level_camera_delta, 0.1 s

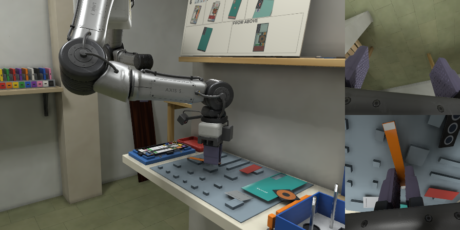R 110 267 712, 0 100 0, 45 0 89, 12. L -138 200 1356, 0 100 0, -11 0 99, 94. Base. Camera 314, 0 21 98, 100 -1 0

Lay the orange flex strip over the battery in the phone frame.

R469500542500466500498 L500500500 B500500500
